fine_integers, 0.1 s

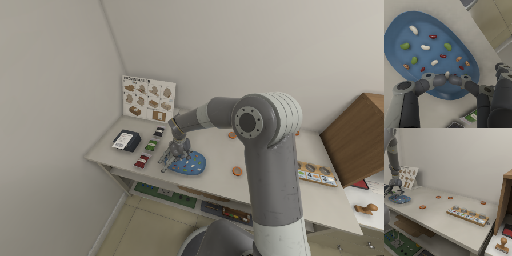R 352 463 40, -4 3 -100, -83 56 5, 3, tips 0 -16 158, 30 110 168, 0 11 160, -30 114 166. Base. Camera 10 195 764, 60 33 -73, 48 -88 0
35250,46333,4044,14572,-27561,-767,280,0,-1555,15778,3034,11002,16812,0,1055,16037,-3034,11354,16638,0,0,0

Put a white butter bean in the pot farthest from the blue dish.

35255,46355,5123,14572,-27557,-766,0,0,-1340,15682,3034,10993,16843,0,735,15886,-3034,11672,16355,-4,0,5
